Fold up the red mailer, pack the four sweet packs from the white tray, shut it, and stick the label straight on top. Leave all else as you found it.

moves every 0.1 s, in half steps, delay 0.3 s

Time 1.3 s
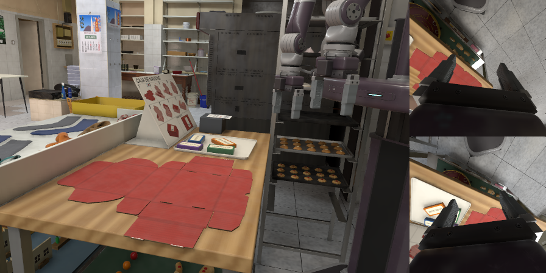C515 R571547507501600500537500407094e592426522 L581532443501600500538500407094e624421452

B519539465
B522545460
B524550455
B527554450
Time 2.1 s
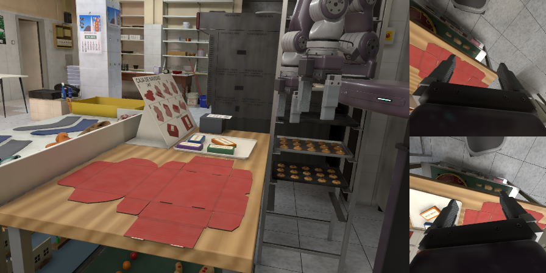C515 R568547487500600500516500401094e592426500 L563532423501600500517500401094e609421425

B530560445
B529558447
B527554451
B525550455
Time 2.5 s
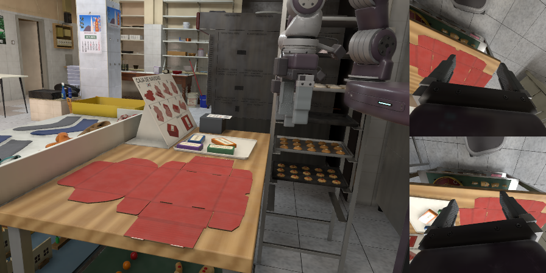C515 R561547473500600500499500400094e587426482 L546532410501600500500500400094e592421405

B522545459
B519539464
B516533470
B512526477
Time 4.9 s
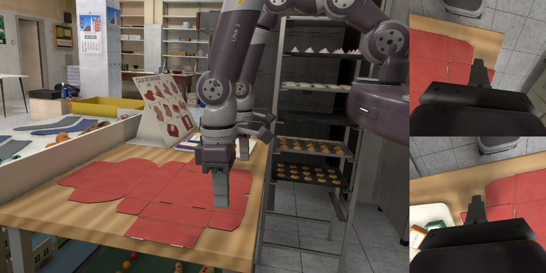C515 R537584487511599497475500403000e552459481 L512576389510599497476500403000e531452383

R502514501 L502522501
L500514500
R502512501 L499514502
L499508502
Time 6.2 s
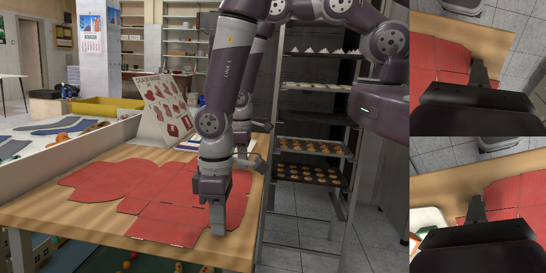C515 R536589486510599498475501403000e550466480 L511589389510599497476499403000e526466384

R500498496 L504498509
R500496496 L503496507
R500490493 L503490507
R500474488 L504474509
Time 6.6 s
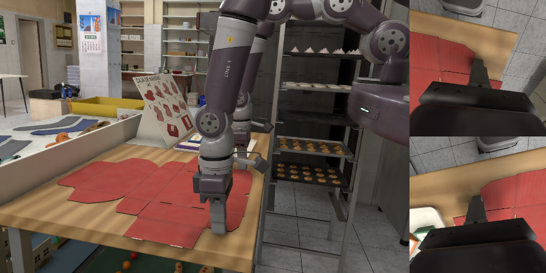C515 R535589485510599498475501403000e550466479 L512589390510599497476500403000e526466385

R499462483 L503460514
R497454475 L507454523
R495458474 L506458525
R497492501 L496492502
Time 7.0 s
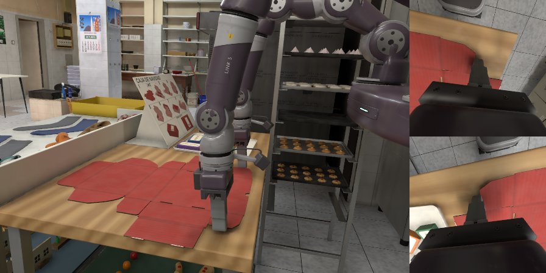C515 R535586485511599499475501403000e550463478 L512587391510599496476499403000e527463386

R500528528 L485528475
R500548528 L485546475
R502548513 L496546488504500500500
R504528498 L504526500513500498500
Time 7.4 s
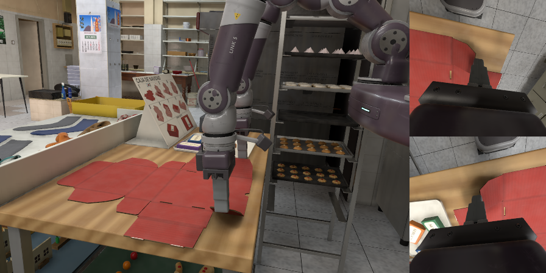C515 R535579483511599498475501403000e552457476 L512580393510599496476499403000e530458387

R502506492 L508504510525500494500
R502498492 L509484520538500490500
L509472531548500489500
R501498498 L510464546545500492500
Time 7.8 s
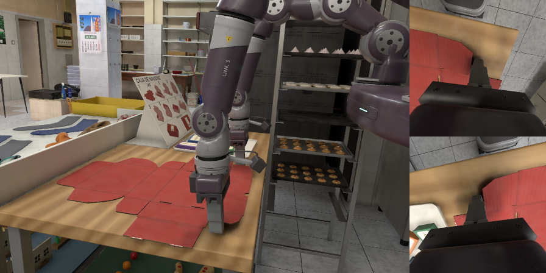C515 R534589486511599497475500403000e550466480 L510589391512599501476504403000e526466383

L513462557532500493500
L519470570517500494500
L519478570
L518490564
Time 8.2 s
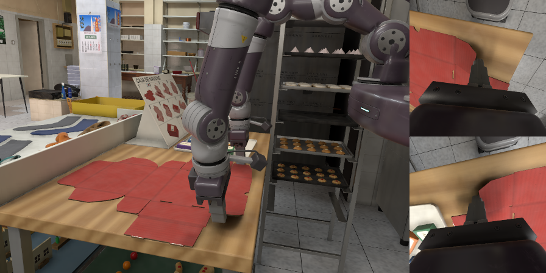C515 R534588485510599498475500403000e550465480 L512583396518593531477535409000e526465374

L518502560
L515508553
R501498498497498501500 L515516546502500501500
R502498497486498503500 L510528534
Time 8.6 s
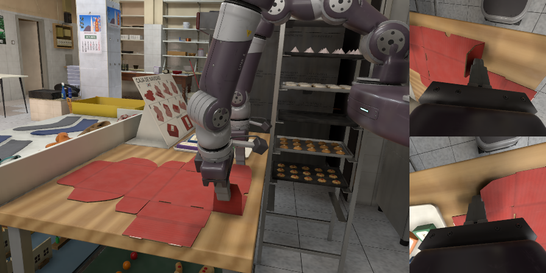C515 R534588485510599498475500403000e550466479 L515579411521590538478542412000e529463382

R502496492474500505500 L507536520
R500486481460500509500 L504530509
R493472468453500512500 L503516502
R490464454458500512500 L503510499
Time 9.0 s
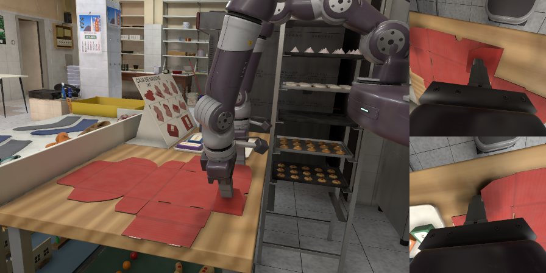C515 R534588485509599493476496403000e550466481 L518583422521590538478542412000e530467389

R486462441468500507500
R485470431482500503500
R483476431
R486490433
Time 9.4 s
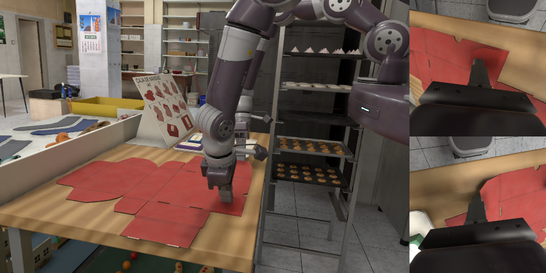C515 R533583480501593464477465409000e555465489 L518586423520590538478542412000e530470390

R488502439
R488510446
R489516452
R492528463
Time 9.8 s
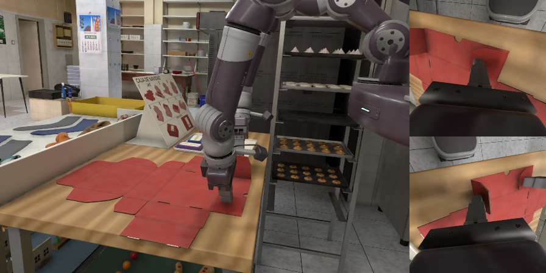C515 R529578465500590457478458412000e553462481 L518586423520590539478543412000e530470390

R495538476
R499526490 L503506499
R500502500 L504496498
R503466511505500499500 L501464491493500500500
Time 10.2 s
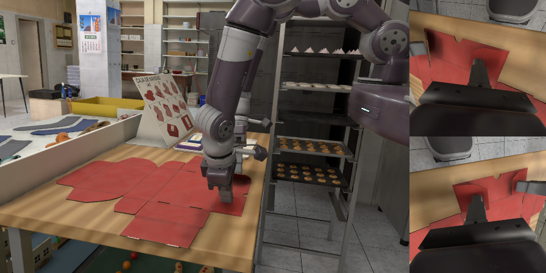C515 R527583455500590457478458412000e550466474 L518586423520590539478543412000e530470390

R507430520514500497500 L498430480487500502500
R510416534524500495500 L495416465478500506500
R515422549532500493500 L491422448470500508500
R517444569533500492500 L484442430467500508500
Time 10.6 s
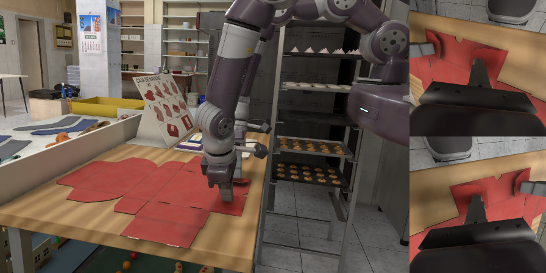C515 R526583454501591458477459411000e550466473 L518583422520591537478541411000e531467390

R517466580531500491500 L480466420468500507500
R511484556520500493500 L485484447479500504500
L496494479
hold
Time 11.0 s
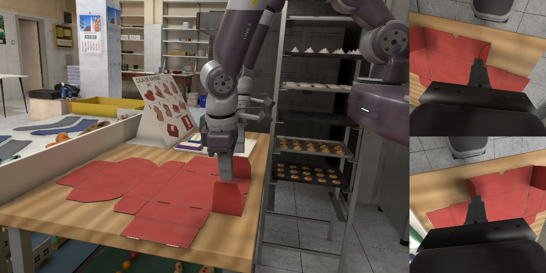C515 R529567465504597477476479405000e555449471 L516568411515597519476522405000e535449388

hold
hold
hold
R503498499
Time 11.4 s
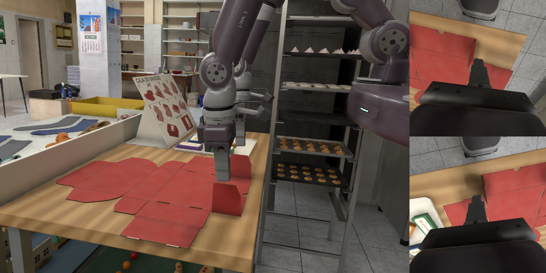C515 R531566472507599485475488404000e556447472 L513566404513599510476513404000e535447387

L504498498
hold
R503498499 L503498499
hold
hold
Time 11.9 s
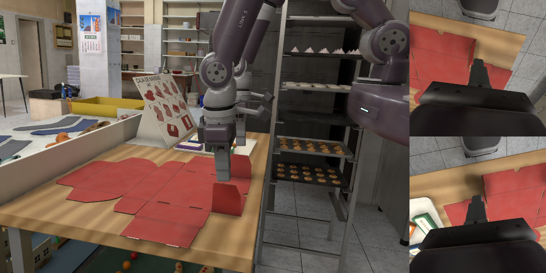C515 R531565472507599486475488404000e556446472 L514566404513599509476512404000e536447387

R507528504511500486500 L501528491485504491500
R510558506518502474500 L498558485471506485500
R504574498514502480500 L497574493478504489500
R498576487 L502576508
R501562482 L508562514
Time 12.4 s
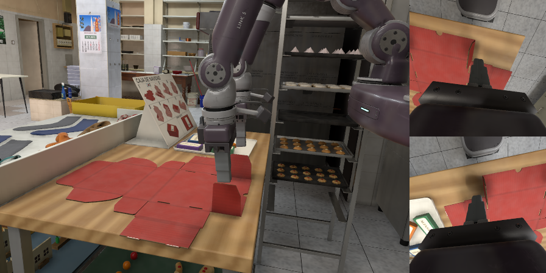C515 R532568472512599489475492403000e554449472 L514568403516599505475509404000e534450389

R501544482 L510544515
R500524481 L507526516
R497510482 L504510516
R497504486 L503502514
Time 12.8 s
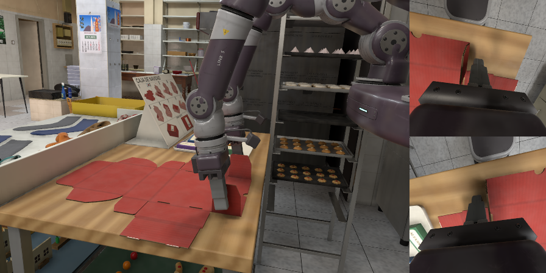C515 R531584470521598494474500403000e546464469 L514584404521598495474500404000e529465394

R500500488 L506500510
R511498486 L514498499
R521498480 L524498487
R531498472 L534498478500498500500
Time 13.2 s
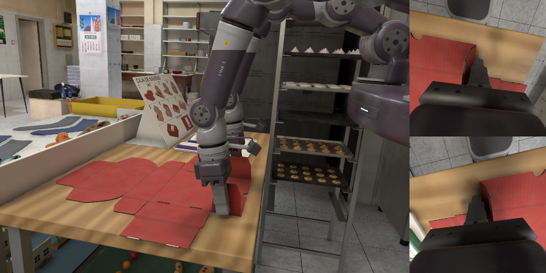C515 R531587467520598495474500403000e545467466 L515588407521598495474500403000e529468397

R537498469500498500500 L541498473
R540498468 L542498472
R540498468497498501500 L542500472
R535500472 L538500476
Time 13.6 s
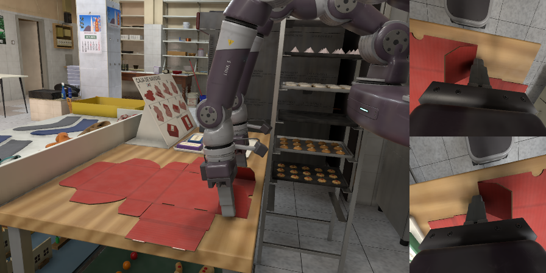C515 R534587463520598495474501404000e546466464 L519588405520598494475500403000e530466397

R528502480 L531500479
R516500489 L517500487
L507500497500498500500
hold
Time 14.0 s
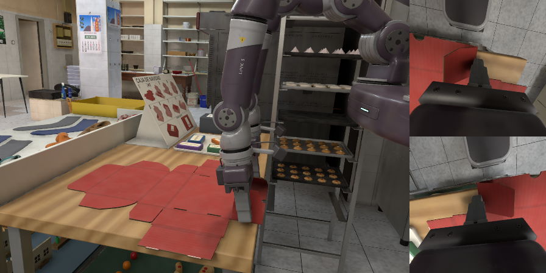C515 R542587457519598495475500403000e547463459 L527587399520598495475500403000e531464394

hold
R506494517 L493492484500502500500
R510484538500502500500 L486482466500504500500
R511458551 L484458453
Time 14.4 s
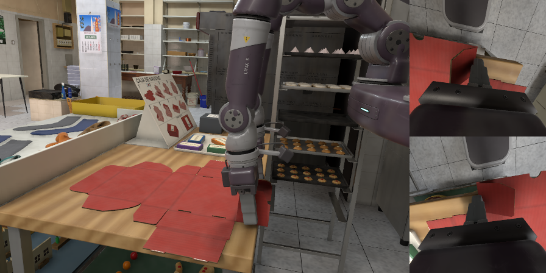C515 R544587456520598495475500403000e547463458 L529587398520598495476500403000e531463394

R508438556 L479440453
R472456551502500504500 L452456471501500505500
R430486547506500510500 L417486495502500513500
R410500546506500513500 L397500504502500515500
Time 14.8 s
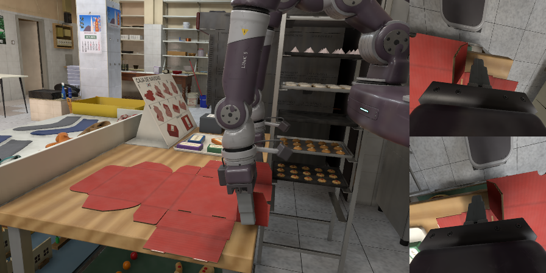C515 R545583463520598494474500403000e549459464 L526583391520598495474500403000e530459388

R406502544505500515500 L395502507504500516500
R409500543504500516500 L399502509503500518500
R412498543504502516500 L403500507503500518500
R410498542505500515500 L401498506505500519500
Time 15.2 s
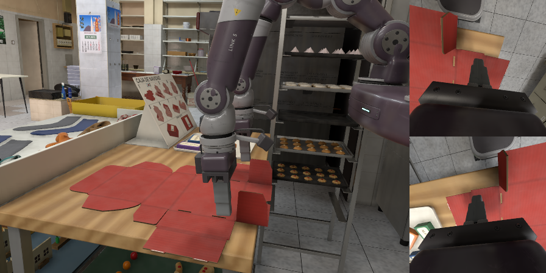C515 R533578473513599497474500403000e550456470 L510578389513599497474500403000e529457383

R409500543505500515500 L400500508505500519500
R413504541504500516500 L404504508504500516500
R423512535503500514500 L417510506502500515500
R455532520504500509500 L450532505503500511500
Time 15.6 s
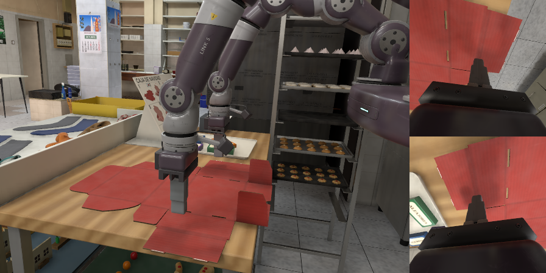C515 R513578483503600499474500403000e547462474 L488578391500600500474500403000e525463381

R487548506 L485548502
R500538500 L502540501
R503522499 L503522502
R503514499 L503514502
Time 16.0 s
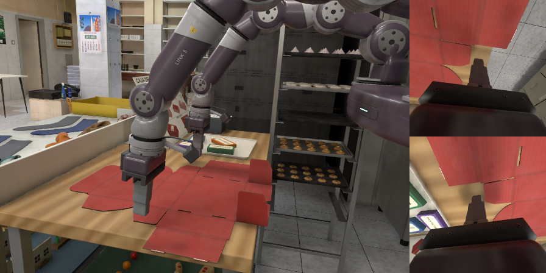C515 R497582490495600502474500404000e544472477 L470582392491600503474500403000e521472380

R503510499 L503512499
R503506499
hold
hold
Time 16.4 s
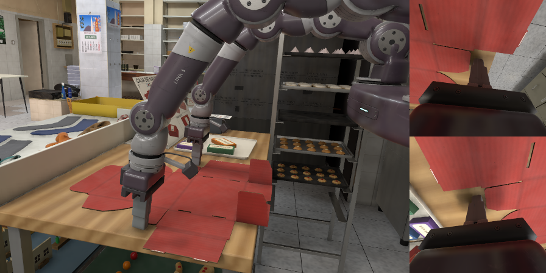C515 R497589490494600502474500403000e543478477 L470589393491600503474500403000e520478380

R501500494 L503502502
R499498490 L503498507
R498498487 L506498510
R500498488 L507498511
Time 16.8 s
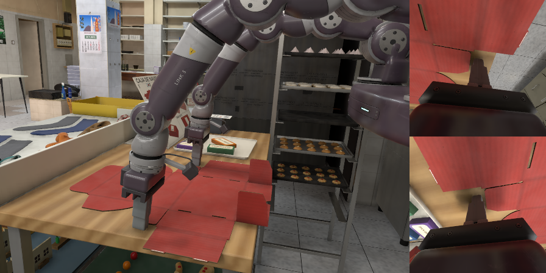C515 R497589490493600502474500403000e543478477 L470589393490599503474501403000e520479380

R501496491 L507498509
R500496493 L503496507
R500494493 L503494507
R500488493 L503488507
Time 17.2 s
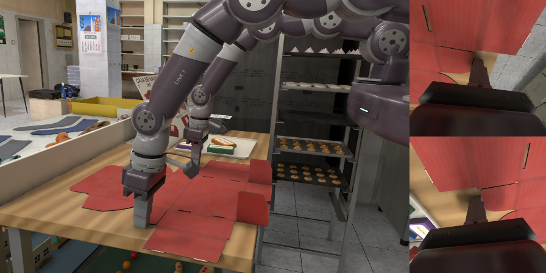C515 R496589488494600502474501403000e543478476 L471589394490599503474500403000e520478382

R499474490 L504474509
R498462485 L506462513
R497454477 L508454521
R497456475 L509458524
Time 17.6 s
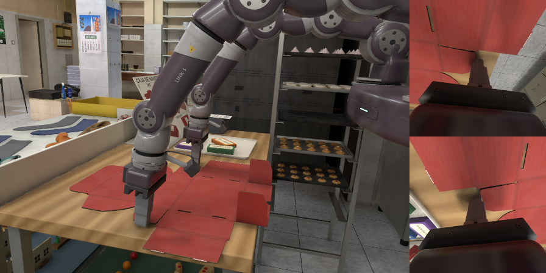C515 R496588488494600503474501404000e543477475 L471588395490599502474500403000e520477382

R507490500 L507490500
R519528527 L504526470
R515546525 L500544469
R507546511 L501546487503500499500
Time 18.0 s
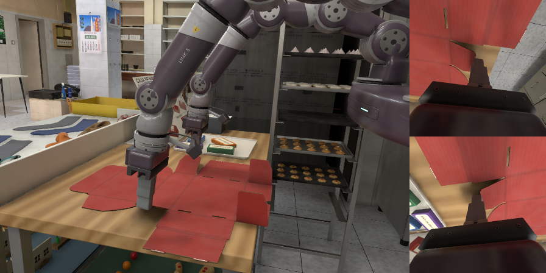C515 R495579485493600503474501404000e544469473 L472579398490599502474499403000e522470384

R504528498 L504528500513500498500
R501506491 L507504511526500495500
L508484521538500490500
L511472532547500488500
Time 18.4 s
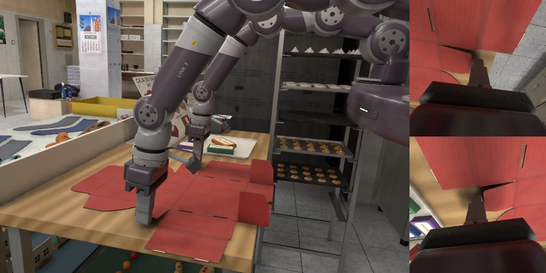C515 R498587489494600502474500403000e544476476 L472587393491600503474501404000e520476381

L513462545543500491500
L515460558533500492500
L521470571517500494500
L521476571
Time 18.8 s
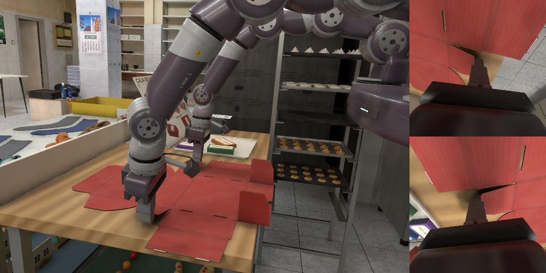C515 R498588488493600502474501404000e544477476 L473586397497596529475528407000e519477374

L519488565
L518502560503500499500
L516510551
R501498498497500501500 L515514546
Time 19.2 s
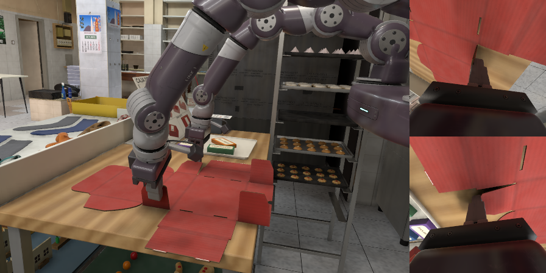C515 R498589488494600502474501404000e543477476 L477579411501591542476541412000e521474377

R500498496486500503500 L512528535
R502496492473500507500 L508538521
R500486481460500509500 L506528510
R495472469453500512500 L503514502
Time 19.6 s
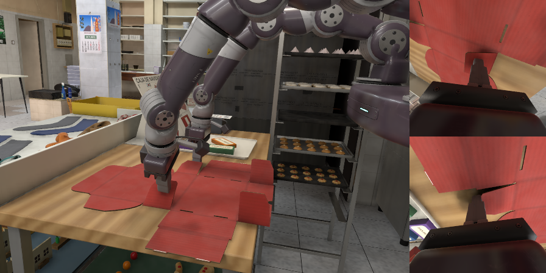C515 R498588488493600502474500404000e544477476 L480581423501590543476542412000e522475385

R490462454458500512500 L503510499
R485462442469498509500
R484470432484498504500
R483478431
